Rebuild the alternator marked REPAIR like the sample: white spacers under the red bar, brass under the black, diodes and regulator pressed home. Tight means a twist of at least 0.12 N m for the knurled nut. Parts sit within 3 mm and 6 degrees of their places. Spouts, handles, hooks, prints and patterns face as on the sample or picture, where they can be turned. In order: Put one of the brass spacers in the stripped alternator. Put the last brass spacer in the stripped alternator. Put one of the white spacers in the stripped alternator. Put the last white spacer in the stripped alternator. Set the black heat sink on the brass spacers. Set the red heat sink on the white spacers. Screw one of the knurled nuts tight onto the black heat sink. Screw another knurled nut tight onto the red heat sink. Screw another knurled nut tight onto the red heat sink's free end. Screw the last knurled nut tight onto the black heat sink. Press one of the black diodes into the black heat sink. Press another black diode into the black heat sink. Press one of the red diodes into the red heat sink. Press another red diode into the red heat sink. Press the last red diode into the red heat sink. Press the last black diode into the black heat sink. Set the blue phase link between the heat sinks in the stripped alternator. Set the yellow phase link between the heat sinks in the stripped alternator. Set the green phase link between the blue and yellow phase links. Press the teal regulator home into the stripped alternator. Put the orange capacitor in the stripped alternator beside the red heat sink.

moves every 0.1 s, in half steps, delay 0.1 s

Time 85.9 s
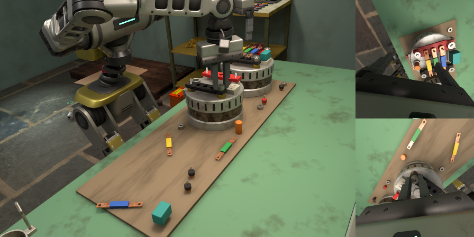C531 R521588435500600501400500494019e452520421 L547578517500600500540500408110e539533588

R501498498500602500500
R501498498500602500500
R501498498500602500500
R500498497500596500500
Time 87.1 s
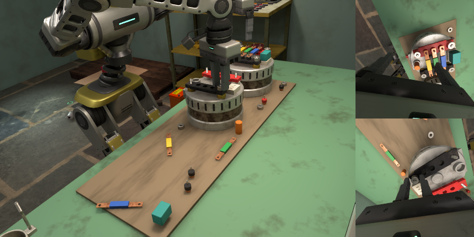C531 R521588435501600500443500582026e452515425 L547578517500600500540500408110e539533588

R500500500500418500500
R500500500500400500500
R500500500500398500500
R500500500500398500500e499512492
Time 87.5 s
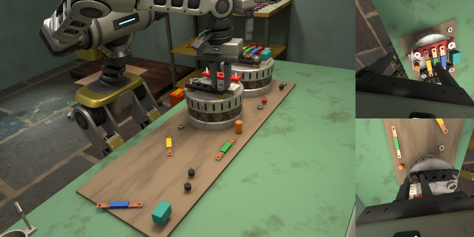C531 R521588435500600501404500528026e451519422 L547578517500600500540500408110e539533588

R500500500498398499500
R500500500498396499500
R499502502500396500500
R500500500500398500500
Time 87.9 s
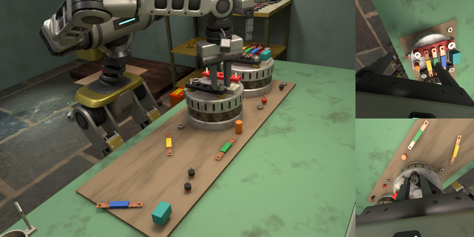C531 R521588435500600501416500445026e451523420 L547578517500600500540500408110e539533588

R500500500500398500500
R500500500500396500500
R500502500500396500500
R500500500500398500500
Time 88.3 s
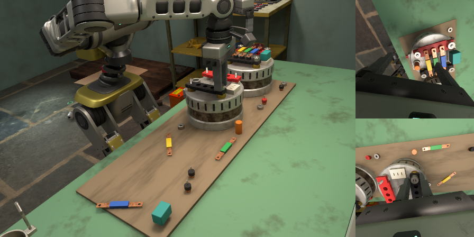C531 R521588435500600501469501405026e451527418 L547578517500600500540500408110e539533588

R500500500500398500500e501508498
R500500500500396500500
R500500500500396500500
R500500500500398500500
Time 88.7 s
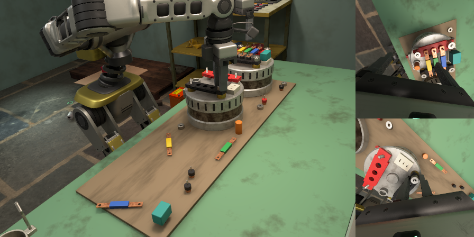C531 R521588435499600500552501415026e452529417 L547578517500600500540500408110e539534588

R500500500500398500500
R500500500500396500500
R500500500500404500500
R500500500500440500500
